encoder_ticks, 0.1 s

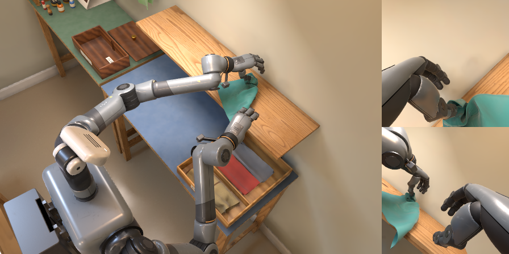R joints 38 19 -29 116 -2 -62 36, 643 -10 1282, 68 23 -70, 66 23 72, 46, tips 17 16 124, 26 78 125, 6 78 125, -15 78 121. L joints 66 41 -42 70 37 -37 31, 848 160 1267, 57 -14 -81, -78 21 -59, 42, tips 17 -18 124, 26 -76 125, 6 -76 125, -15 -76 121. Torso joints 759. Base. Camera 42 -456 2259, 36 44 -82, 82 -57 5
2479,2262,1717,3369,2021,1343,2457,46,17,16,124,26,78,125,6,78,125,-15,78,121,2795,2512,1573,2846,2472,1624,2403,42,17,-18,124,26,-76,125,6,-76,125,-15,-76,121,759,0,0,2048

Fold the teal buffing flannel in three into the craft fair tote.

2479,2262,1717,3369,2020,1342,2457,45,17,16,124,26,78,125,6,78,125,-15,78,121,2777,2528,1586,2883,2451,1612,2425,42,17,-18,124,27,-77,125,6,-76,125,-15,-76,121,759,0,0,2048
